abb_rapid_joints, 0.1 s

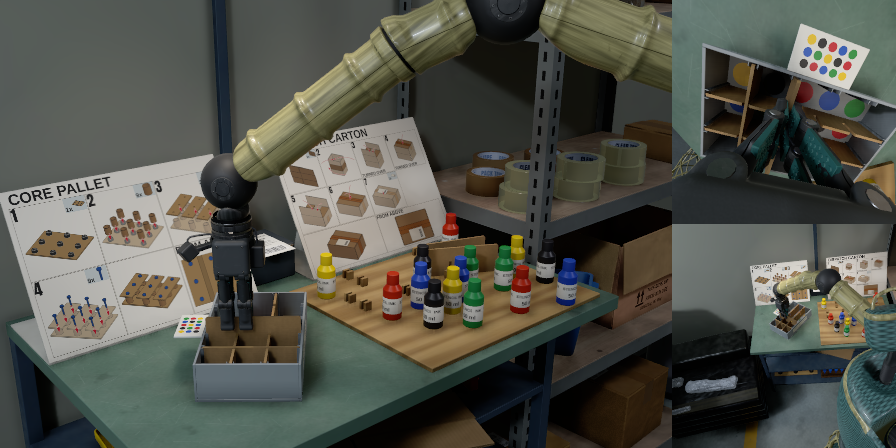R joints 114 -11 6 62 -2 -52 -7, 938 -26 90, -1 0 -100, 35 -94 0, 3. Torso joints 731. Base. Camera 368 1042 670, 33 -88 -33, -94 -35 0
MoveAbsJ [113.7,-11.0,6.3,61.5,-1.9,-52.2,-6.9], vmax, fine, tool0;
g_MoveTo 3.1;
Set_torso [730.6];
Set_base [0.0,0.0,0.0];

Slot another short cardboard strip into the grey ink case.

MoveAbsJ [112.4,-11.0,6.2,62.0,-2.0,-49.8,-6.9], vmax, fine, tool0;
g_MoveTo 0.0;
